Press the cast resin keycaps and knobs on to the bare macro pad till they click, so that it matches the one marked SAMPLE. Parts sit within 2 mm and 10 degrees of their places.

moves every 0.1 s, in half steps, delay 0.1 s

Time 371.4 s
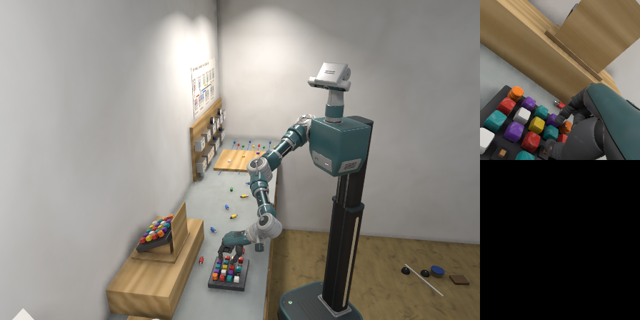C522 R486700495473596506405472516014t516526625i516566626m506544566r490541559l479540554e522642570

R506484500495500474500
R508484500493500467500t500503499i500500499m500500502r500500502l500500502
R512486499492500465500t500507499m500499505r500500503l500500503e483486513
R512492499492500465500t500507499r500500504e482480511
R510494497496500476500t499505499i499500500m500500505e490482507
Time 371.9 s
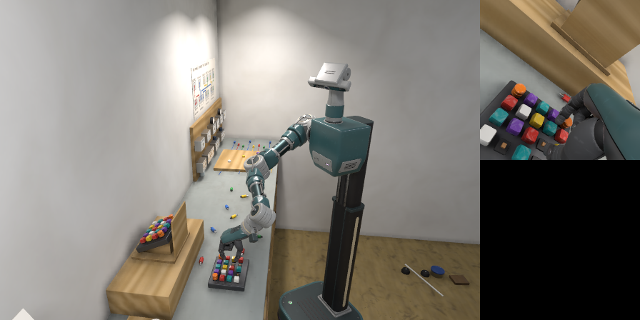C522 R489696494496600502401496517017t516523625i516566625m506544568r490541561l479540555e518640573

R506496498497500490500m500500502r500500502l500500502e496492501
Rm500500502r500500502e500498500
Rm500500502
R501500502500500500500r500499501l500499501
R501504502r500499501
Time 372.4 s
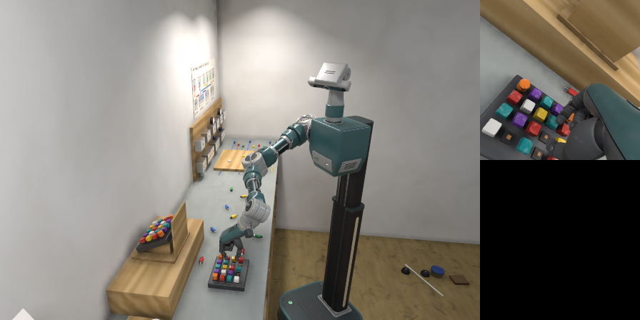C522 R490696494507600499402507516011t515528624i515566625m507543573r490541565l478540558e517637573

R500510500
R502514499l501500501
R502512499
R502508499
R502506499
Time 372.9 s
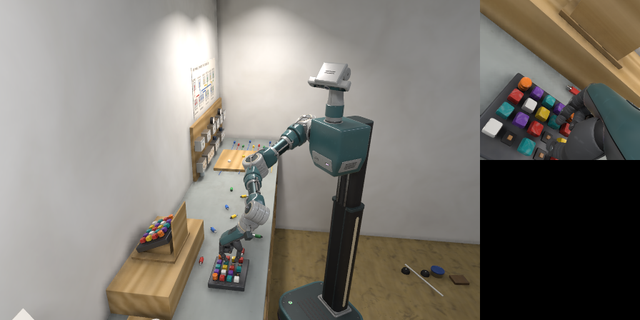C522 R490698494507600499402507516011t515528624i515566625m507543574r490540566l479539560e517638573

R502498499
R502486501
R502482501
hold
hold
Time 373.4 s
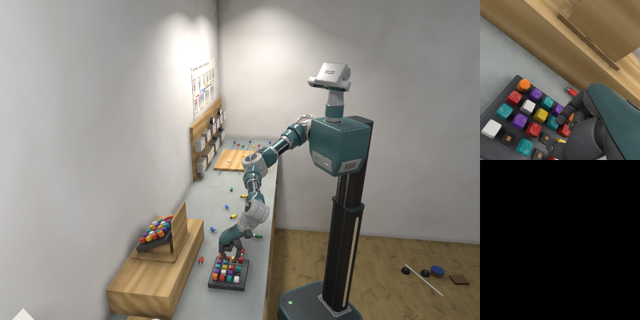C522 R490696494507600499402507516011t515528624i515566625m507543574r490540566l479539560e517638573

hold
R502490499t500498500i500502500
R501480504t500497500i500503500
R501468525e477482521
R500464552500502500500e457470547
R498466584e448476575
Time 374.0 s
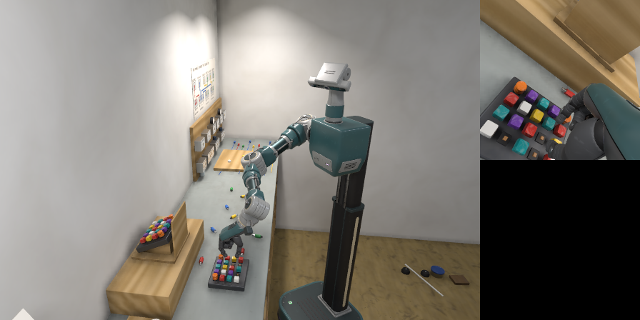C522 R490693495507600499402507516015t515526624i515568625m507543574r490540566l479539560e515636575

R498476604500502500500e450490595
R499484615500502500500
R499490616502504499500
R499494616
R499500615502502499500e482500609
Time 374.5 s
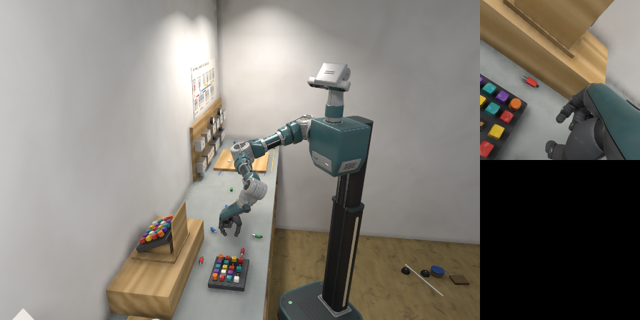C522 R489686521506600499402506519016t515525624i515569625m507543574r490540566l479539560e503634600

R499500615501502502500e489494609
R499500615501504502500e496492611
R499500615502504499500e503492609
R499500615e512492611
R499500615502502499500e519486613
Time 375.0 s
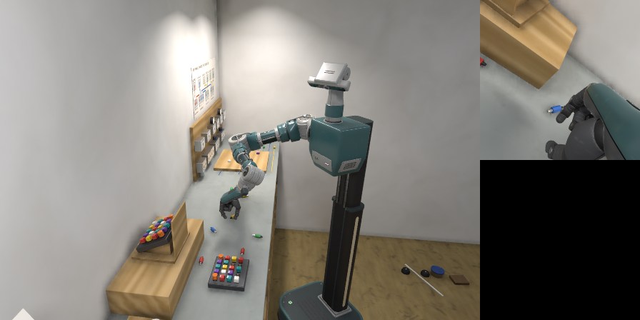C522 R488686551505600498402505521016t515525624i515569625m507543574r490540566l479539560e501632629

R501500614e527482613
R500498612500504500500e535478613
R498498613e544472614
R498500613502502501500e553474610
R498500613502502501500e565478608
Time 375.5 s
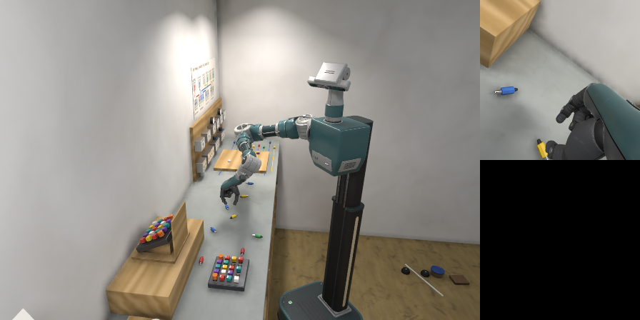C522 R487686582505600498403505523016t515525624i515569625m507543574r490540566l479539560e509627659

R500500612e573468604
R498498613500504500500
R500498612
R498498613501504502500
R499500615
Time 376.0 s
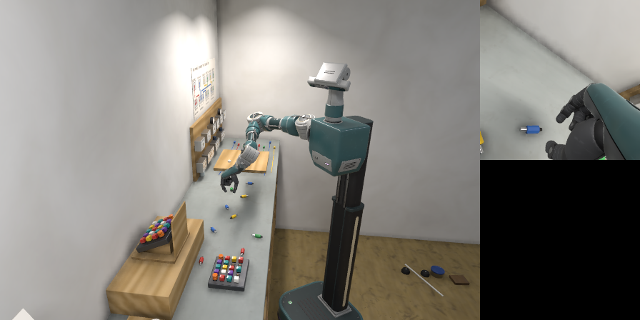C522 R486686612504600499403504526016t515525624i515569625m507543574r490540566l479539560e528619685

R499500615
R498500613500502500500
R498498613501504502500
R500500612
R500500612501504502500
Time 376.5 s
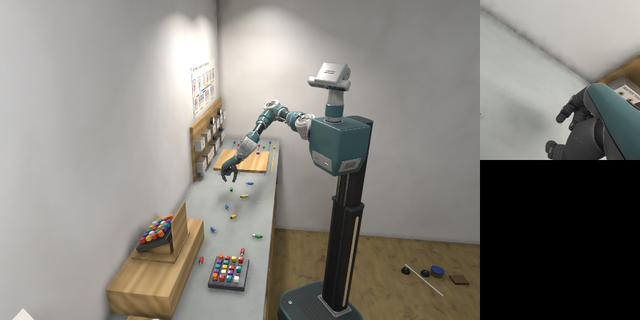C522 R485686642503600499404503528016t515525624i515569625m507543574r490540566l479539560e551606699

R498498613e571464516
R498498613e565470511
R498500613500502500500
R499500615502504499500
R496498613
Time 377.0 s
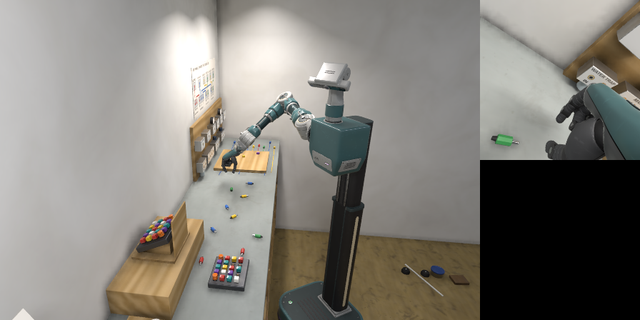C522 R485686672502600499405502530016t515525624i515569625m507543574r490540566l479539560e569596703

R498498613501504502500
R498500613
R500500612
R498500613500502500500e486484496
R498502611500504500500e482494497
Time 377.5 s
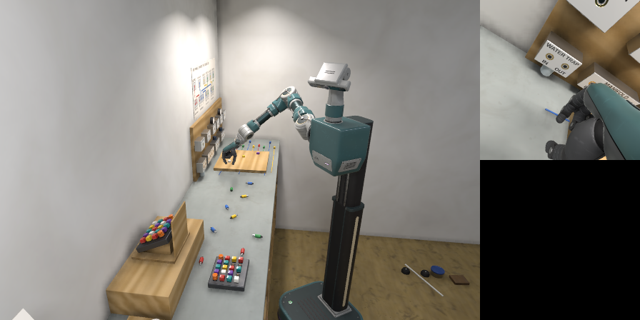C522 R484686702502600499405502532016t515525624i515569625m507543574r490540566l479539560e573589702

R498504611501504502500e482512501
R498506611e491536507
R498512611502502501500e495562512
R496522605502502501500e491578511
R497530586
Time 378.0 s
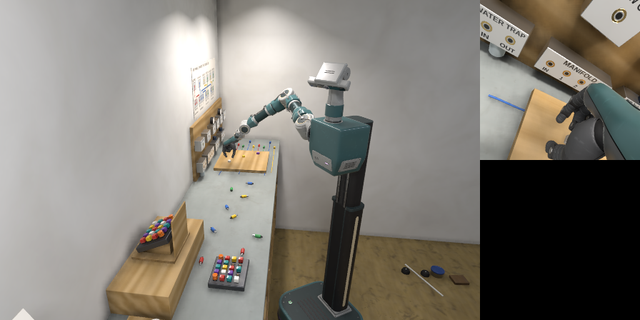C522 R483688733501600500406501535016t515525624i515569625m507543574r490540566l479539560e571594703

R497532563
R497528534
R500520515501502502500
R502510501
R503502497
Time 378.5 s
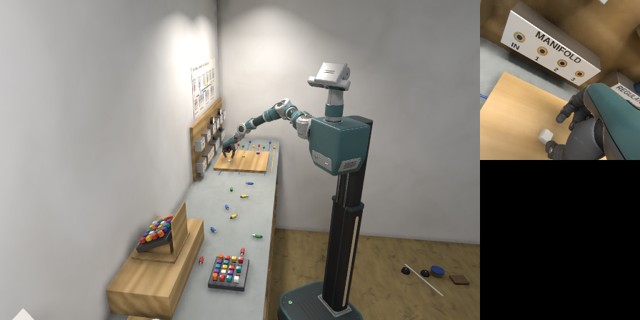C522 R482696749500600500407500536016t515525624i515569625m507543574r490540566l479539560e567607704

R502498493502500499500
hold
hold
hold
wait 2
R502496491
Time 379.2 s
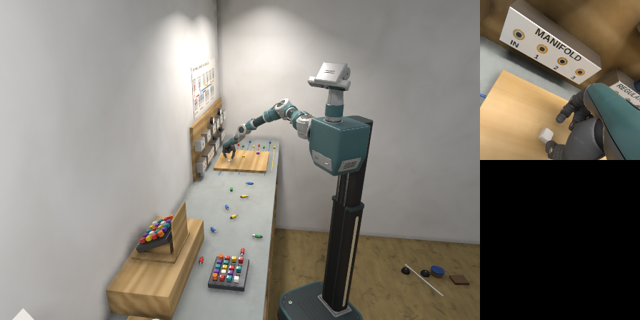C522 R483696749500600500407500536016t515525624i515569625m507543574r490540566l479539560e567607704

hold
R502496493
hold
hold
R505510495501510504500
R505522495502518506500
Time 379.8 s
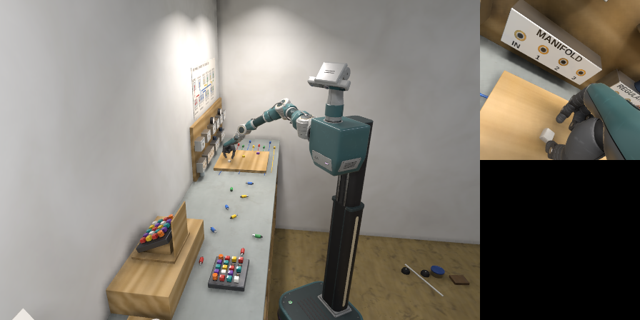C522 R483696748499600500407499537016t515525624i515569625m507543574r490540566l479539560e567606704

R504526493501514504500
R503520495
R501512496
R501508496
hold
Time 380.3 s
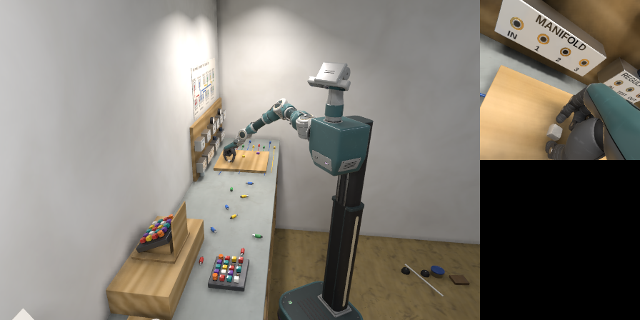C522 R483702748497600501410497544016t515525624i515569625m507543574r490540566l479539560e564606703

R503502495502500499500
hold
hold
R503498495t500499501
R503494495
R503492495
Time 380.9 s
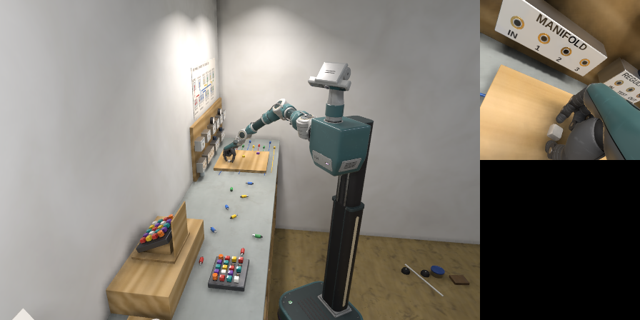C522 R483702748497600501410497544016t515525624i515569625m507543574r490540566l479539560e563607703

hold
R502494493
hold
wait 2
Rt500507499i500495500
hold
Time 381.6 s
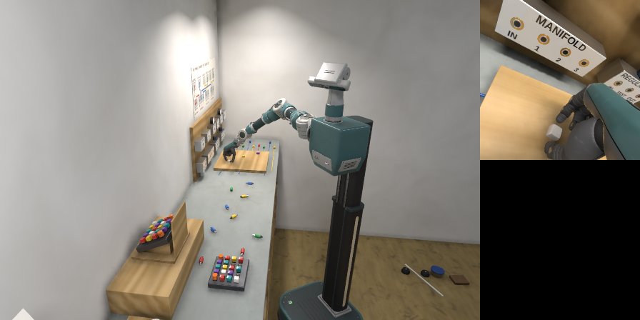C522 R483702748497600502410497544017t515524625i515569625m507543574r490540566l479539560e564606703

Rt500506500i500495500
Rt500504500i501495500
Rt500503500i501495500
Rt500504500i501495500
Rt500502499i500498499
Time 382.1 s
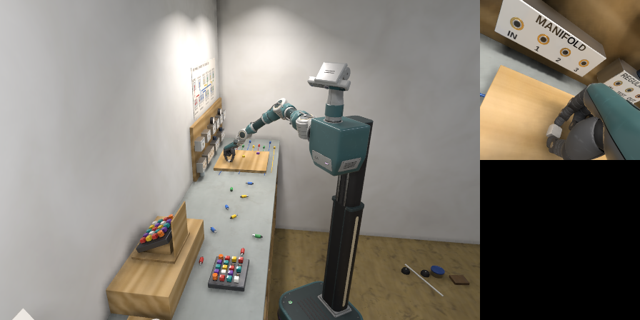C522 R483702748497600502410497544006t515532625i516562626m507543574r490540566l479539560e564606703

Rt500506498i500495498m500500498r500500498l500500498
R502494493m500500497r500500497
R502486493t501507499i501494499m500500497l500500497
R503476495m500500497r500500497
R503466495m500500497r500500497l500500498
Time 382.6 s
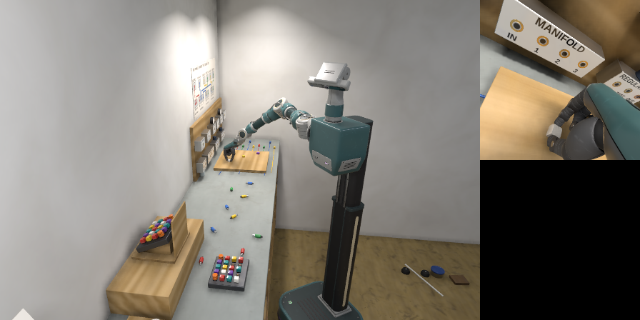C522 R483700748497600502410496544005t515533624i516561626m507543571r491540563l479540557e564605703

R503468495t500506498m500500497l500500498
R503480495
Rm500501498r499501498l500501498
hold
hold
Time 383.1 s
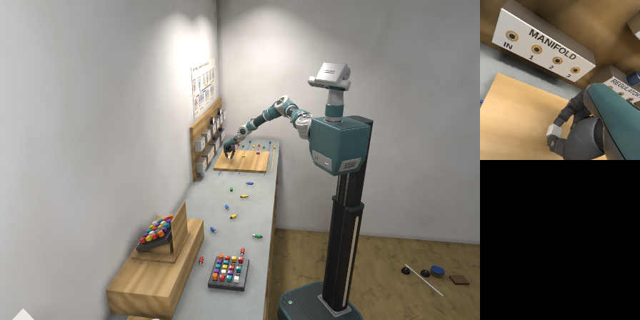C522 R483696748497600502410497544005t515533624i516561626m507544567r490540560l479540554e566602703

R501482483
R499466467501500502500
R499462444e507456496
R497468422501498502500e505456495
R496474412501496502500e507462494
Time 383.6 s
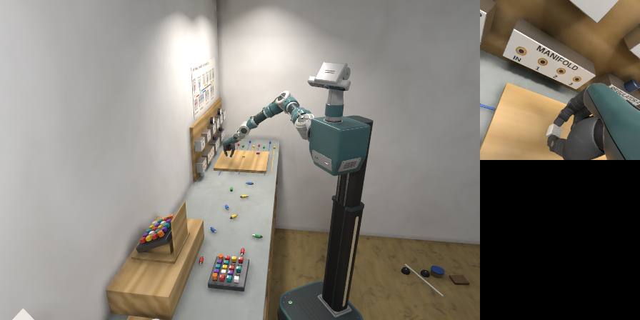C522 R482690740496600502410496544005t515533624i516561626m507545567r490541559l478541554e568596703

R493480408e516480498
R495486406501498504500e519500503
R494490398501498504500
R498496387501496504500
R496496383501496504500
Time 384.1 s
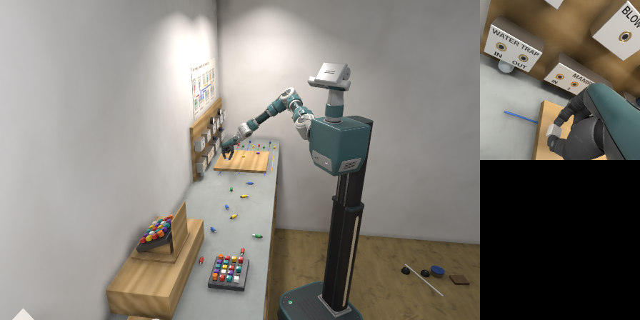C522 R480686716494600503409493541005t515533624i516561626m507545567r490541559l478541554e573591703

R498498382501496504500
R500500380501496504500
R502500381501496504500
R502500381501496504500
R504500381501496502500
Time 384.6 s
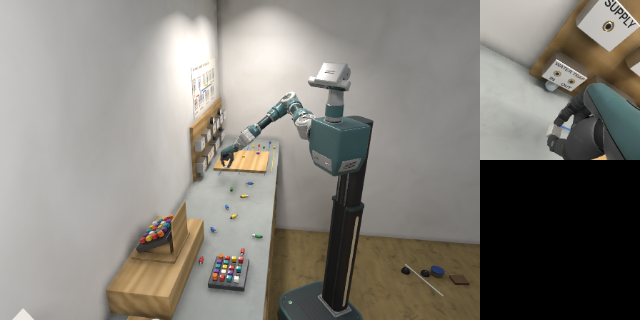C522 R480686685490599504408489538005t515533624i516561626m507545567r490541559l478541554e573597704

R504500381501496502500t502505499r500501500
R505498382501496504500
R507498382501496504500
R509498381501496504500
R509500381502496501500
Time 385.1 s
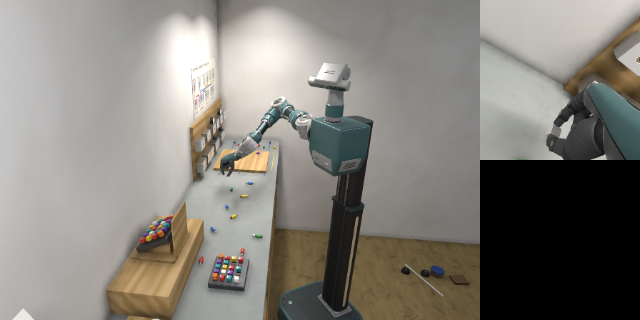C522 R481686655487599504407486535005t516532625i516561626m507545567r490541559l478541554e560604702

R510500381502496501500
R511500383501496504500
R511500383501496504500e403538442
R513500382501496504500
R511498383501496504500t499506498
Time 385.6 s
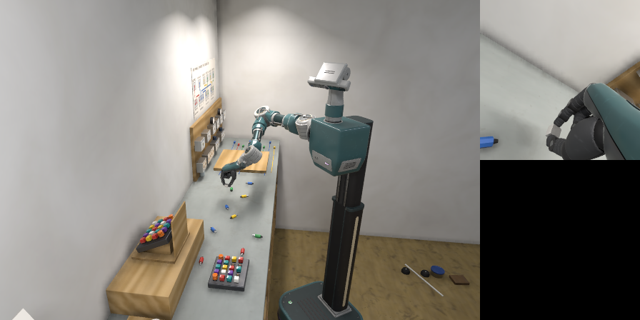C522 R483686624484599505407483531005t516532625i516561626m507545567r490541559l478541554e536614691

R515500384501496502500
R515498384501496502500e417532403
R515500382503496503500e419526390
R513498382503496503500e431526384
R513500382501496504500e445528384
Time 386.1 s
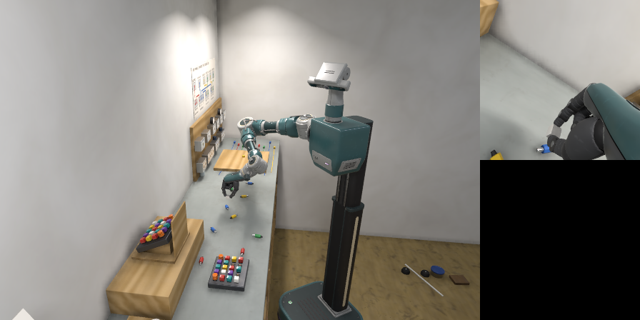C522 R485686593481598506406480528005t515533624i516561626m507545567r490541559l478541554e512623666

R513500384e458528385
R515498384501496504500e467526382
R515498384501496504500e476522384
R515500384501496504500e486520383
R513498384501496504500e495518385
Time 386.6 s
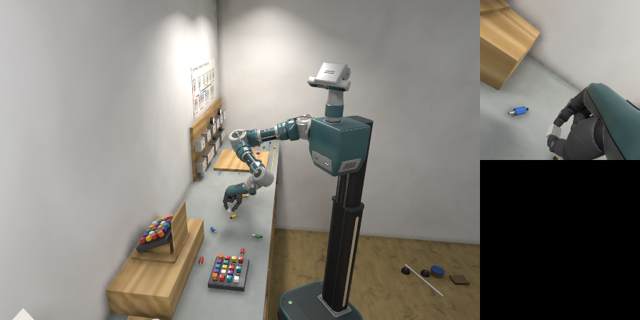C522 R488686563478597506406478525005t515533624i516561626m507545567r490541559l478541554e501630634

R515500384501496504500t501506499i500494498e501512385
R515500384501496504500e508508388
R513498382501496504500e517506389
R511498383501496504500e524504394
R511500383499496504500e531502396
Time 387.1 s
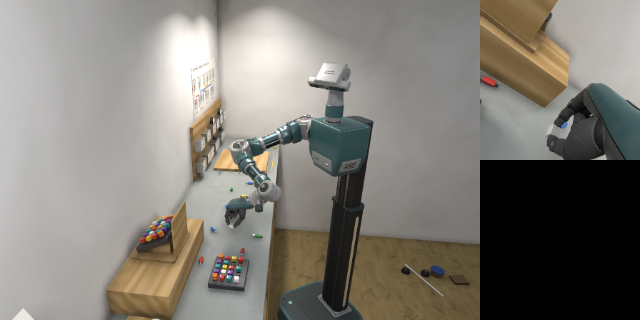C522 R491686532476597507406475522005t515532625i515561626m507545567r490541559l478541554e502633604

R513504382499496504500e539500396
R511510383499496504500e549508399
R510518387501494504500e558514403
R508526402e562520416
R507530421499496504500e561528435
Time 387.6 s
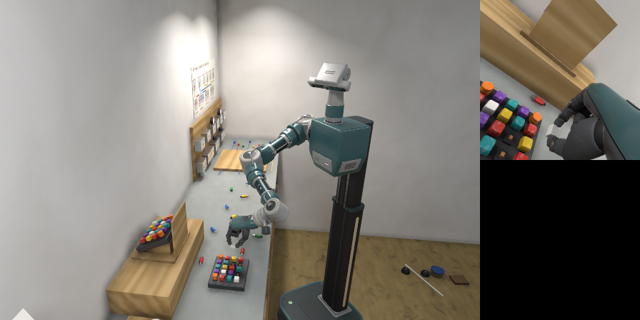C522 R493689502473596508406472518005t515532625i515561626m507545567r490541559l478541554e514635577

R505530451e547528460
R502526477
R498514494
R501506502
hold
